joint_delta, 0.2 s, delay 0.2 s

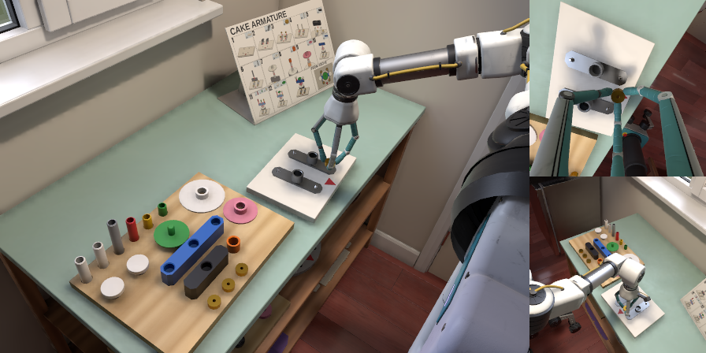R joints 52 87 -75 108 80 -68 -154, 411 -554 79, 0 0 -100, -100 7 0, 23, tips 0 -18 199, 16 9 199, -15 9 199. Torso joints 427. Base. Camera 86 277 830, 39 -62 -69, -81 -58 7

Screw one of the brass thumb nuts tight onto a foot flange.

R489493494477495517497485t500506498i491495497m510495496
